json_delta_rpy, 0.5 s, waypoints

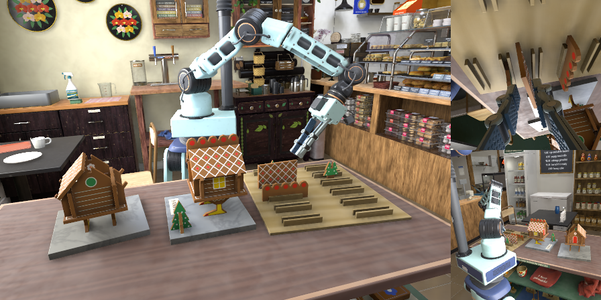R 389 353 124, 16 -59 -79, 96 26 0, 22. Base. Camera 1284 114 427, -95 0 -31, 1 100 -4

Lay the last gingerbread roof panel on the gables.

{"arm": {"position": {"x": 0.6, "y": 1.0, "z": -37.9}, "rotation": {"roll": 0.1, "pitch": -0.1, "yaw": -0.5}}}
